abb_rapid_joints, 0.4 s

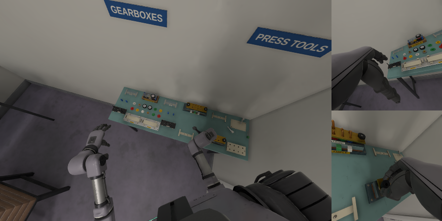R joints -27 -6 103 -43 -73 91, 243 -343 86, 0 1 -100, 14 -99 -1, 21, tips 14 29 124, 22 64 125, 5 65 125, -12 43 55, -28 41 51. L joints -14 14 123 22 -58 -7, 436 276 232, 21 -9 -97, -94 24 -23, 96, tips 15 12 123, 26 -105 124, 5 -106 125, -16 -106 122, -40 -102 103. Torso joints 646. Base. Camera 213 -19 933, 34 -12 -93, -35 -94 0
T_ROB_R: MoveAbsJ [-26.8,-5.6,102.7,-43.1,-73.0,91.2], vmax, fine, tool0;
T_ROB_R: g_MoveTo 20.7;
T_ROB_R: Set_thumb [14.2,28.8,123.9];
T_ROB_R: Set_index [22.0,64.1,125.2];
T_ROB_R: Set_middle [5.0,64.8,124.9];
T_ROB_R: Set_ring [-11.8,42.9,55.4];
T_ROB_R: Set_little [-27.8,40.6,50.7];
T_ROB_L: MoveAbsJ [-14.1,14.1,123.2,21.8,-58.5,-6.7], vmax, fine, tool0;
T_ROB_L: g_MoveTo 96.0;
T_ROB_L: Set_thumb [15.0,12.0,123.1];
T_ROB_L: Set_index [25.9,-105.4,124.4];
T_ROB_L: Set_middle [5.0,-106.2,125.3];
T_ROB_L: Set_ring [-16.1,-106.4,121.7];
T_ROB_L: Set_little [-39.7,-102.0,103.2];
Set_torso [645.5];
Set_base [0.0,0.0,0.0];

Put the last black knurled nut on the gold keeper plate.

T_ROB_R: MoveAbsJ [-34.0,-1.3,107.2,-37.2,-55.6,70.8], vmax, fine, tool0;
T_ROB_R: g_MoveTo 24.3;
T_ROB_R: Set_thumb [15.2,27.3,124.0];
T_ROB_R: Set_index [22.1,66.3,125.2];
T_ROB_R: Set_middle [5.0,66.8,124.7];
T_ROB_R: Set_ring [-11.6,42.5,55.7];
T_ROB_R: Set_little [-27.6,40.7,50.7];
T_ROB_L: MoveAbsJ [-14.1,14.1,123.2,21.9,-58.5,-6.7], vmax, fine, tool0;
Set_base [0.1,0.0,0.0];
